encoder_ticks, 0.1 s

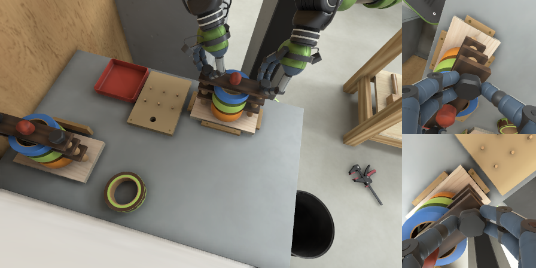R joints -16 -6 109 33 -82 123, 430 -65 1012, 0 -2 -100, -27 -96 2, 26, tips 0 -20 145, 12 22 146, -12 23 146. L joints -31 -22 122 -33 -76 -100, 370 95 1014, 15 -22 -96, 75 66 -4, 25, tips 0 22 144, 12 -20 146, -12 -21 146. Torso joints 832. Base. Camera 820 149 1521, -38 -20 -91, -58 82 6
1869,1985,3283,2418,1118,3444,26,0,-20,145,12,22,146,-12,23,146,1692,1795,3433,1675,1184,911,25,0,22,144,12,-20,146,-12,-21,146,832,0,0,2048

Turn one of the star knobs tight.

1829,1947,3320,2256,1273,3764,11,0,-17,145,12,19,145,-12,18,145,1820,1780,3444,1942,1371,442,10,0,8,139,12,-10,142,-12,-8,142,832,0,0,2048
